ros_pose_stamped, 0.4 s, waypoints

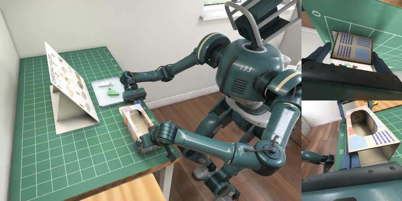R 494 -144 34, 3 92 -38, 100 -3 0, 2. L 542 42 40, -2 -61 -79, 100 -4 0, 110. Base. Camera 818 569 698, -37 -71 -60, -89 45 3
right_pose: {position: {x: 0.4942, y: -0.1436, z: 0.0345}, orientation: {x: -0.597, y: -0.579, z: -0.400, w: 0.385}}
right_gripper: {position: 0.0021}
left_pose: {position: {x: 0.5424, y: 0.0420, z: 0.0401}, orientation: {x: 0.681, y: 0.656, z: -0.234, w: 0.226}}
left_gripper: {position: 0.1100}
base: {forward: 0.0000, left: 0.0000, turn_left: 0.000}

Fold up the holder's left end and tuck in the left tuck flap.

right_pose: {position: {x: 0.4943, y: -0.1437, z: 0.0344}, orientation: {x: -0.598, y: -0.581, z: -0.398, w: 0.384}}
right_gripper: {position: 0.0005}
left_pose: {position: {x: 0.5429, y: 0.0362, z: 0.0321}, orientation: {x: 0.681, y: 0.656, z: -0.232, w: 0.226}}
base: {forward: 0.0000, left: -0.0001, turn_left: 0.000}
